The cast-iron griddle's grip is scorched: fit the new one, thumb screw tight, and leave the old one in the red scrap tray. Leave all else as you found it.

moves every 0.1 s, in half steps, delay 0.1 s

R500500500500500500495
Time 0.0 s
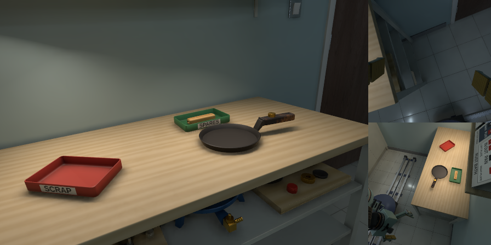C520 R702525451482593534598520495176e722334387

R490500497499504502500
R474500495496510502481
R449500490492520504500
R422500486488532506475
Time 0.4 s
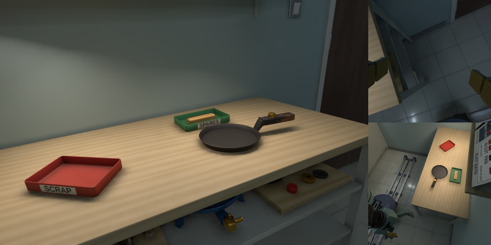C520 R697525450483593532597522487157e717334386

R400500482487542507500
R389500479487546507477
R393500477488546509500
R398502478490544510500
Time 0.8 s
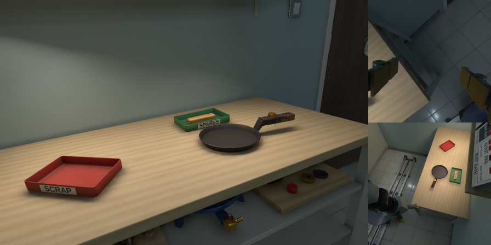C520 R675524446489595528585523453125e700334381

R405506478490542510484
R415508479493538509500
R425508479494532508500
R425508479494532508484
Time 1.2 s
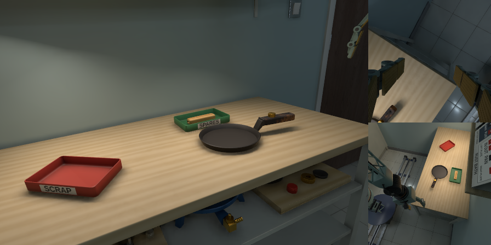C520 R657524442492597524566524429109e688336378

R409506479493542509500
R395504478493552509477
R387502475491556511500
R386504476491556511477
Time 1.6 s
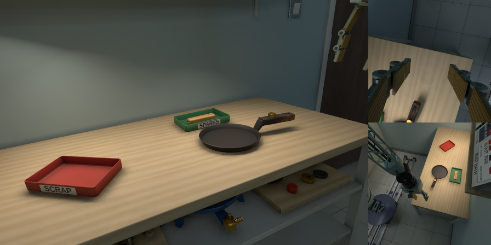C520 R635525438495598522534522409077e674339374

R389508479491556511500
R389512479491558511478
R392518479489560511500
R392522479489560511500
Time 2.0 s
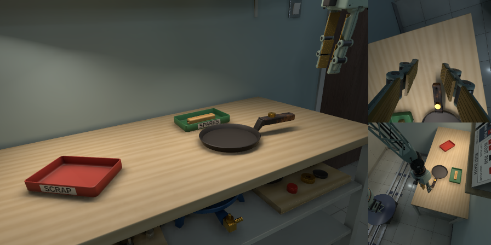C520 R612527433498599517490516402046e659345372

R394526480490562510500
R394532480488562509500
R395538481488564509500
R400542482488564509500
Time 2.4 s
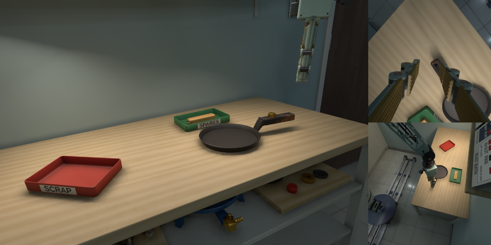C520 R589534428501600509445508417046e644356373

R407546482488560506500
R417546486489554504500
R437538489492540504500
R462524493495526506500
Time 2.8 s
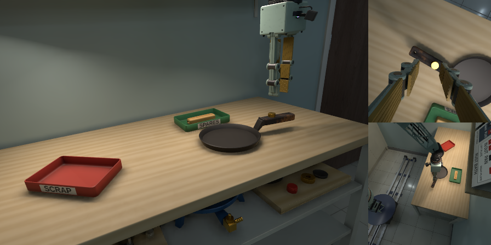C520 R571543424503600501417503444046e631370375

R483510499498512506500
hold
hold
R503500502500500503500
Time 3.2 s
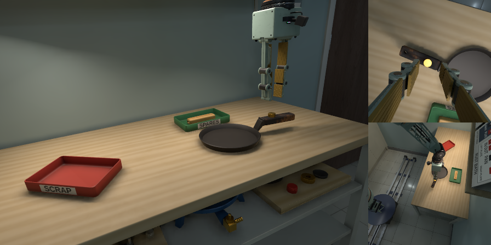C520 R569544424501600500414501449046e630371376

R502502501500502503500
R502504501500512500500
R502506501500526500500
R500510503500542500500
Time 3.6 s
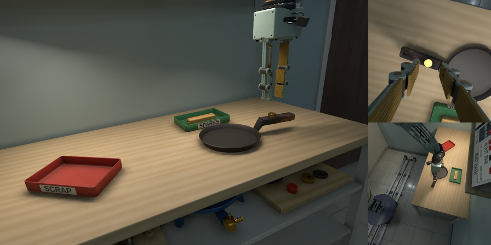C520 R569545424500600500409500458046e630371376

R502514504500556500497
R500516503500564500500
R500518503500570500500
R500518503500572500500
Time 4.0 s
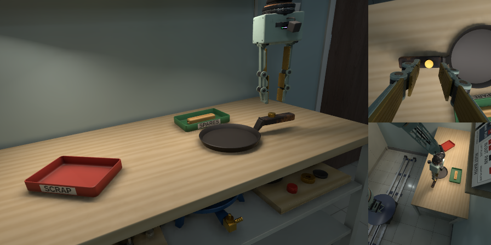C520 R570548425500600500400500503043e629374377

R502518504502570501500
R502518501502570501500
R501516498500572500500
R500518500500572500500
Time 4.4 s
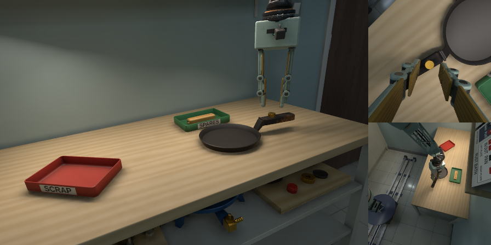C520 R570552425500600500415500553043e628376379

R500516500500568500500
R500514500500562500500
R499512502500552500500
R500508500500536500500
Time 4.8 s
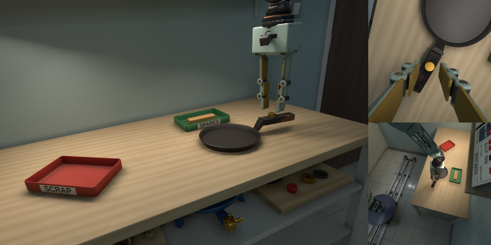C520 R570555426500600499448501586043e627378380

R501504498502522501500
R500502500502510501500
hold
hold
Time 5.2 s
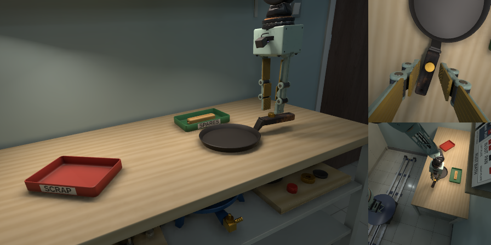C520 R570556426500600500458500591043e627378380

hold
R500504500
R502510501500500500496
R502514501
R500516500500500500495
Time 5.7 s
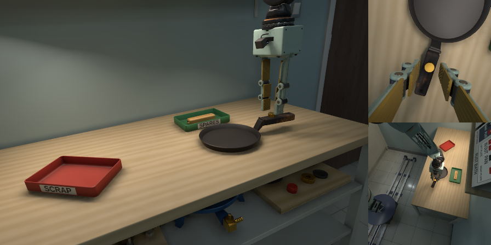C520 R570557426500600500457500590043e626379380

R500514500
R500510500
hold
hold
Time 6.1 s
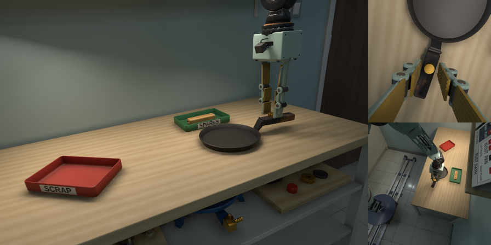C520 R570559426500600500457500590038e626381381

R500500500500500500475
R500500500
hold
hold
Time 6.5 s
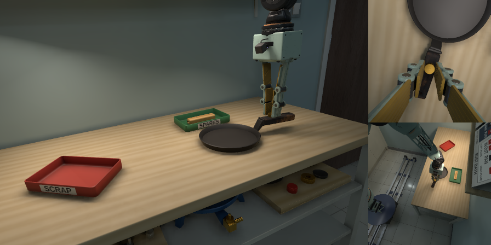C520 R570559426500600500457500590023e626381381

hold
hold
R500500500500466500500
R500500500500432500500
R500500500500418500500
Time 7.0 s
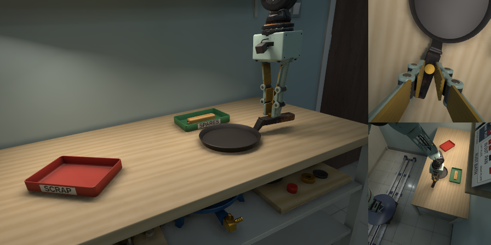C520 R570559426500600500443500582022e626381381

R500500500500418500500
R500500500500418500500
R500500500500418500500
R500500500500418500500
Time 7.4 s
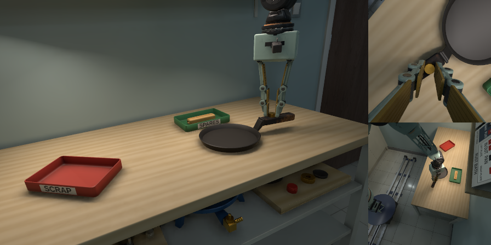C520 R570559426500600500406500534022e626381381

R500500500500418500500
R500500500500418500500
R500500500500418500500
R500500500500418500500
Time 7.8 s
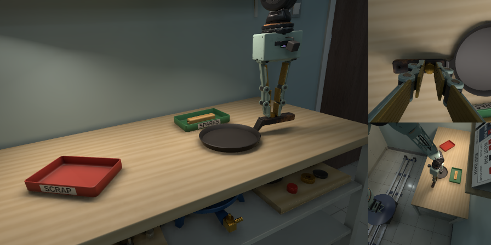C520 R570559426500600500404500473022e626381381

R500500500500418500500
R500500500500420500500
R500500500500420500500
R500500500500418500500
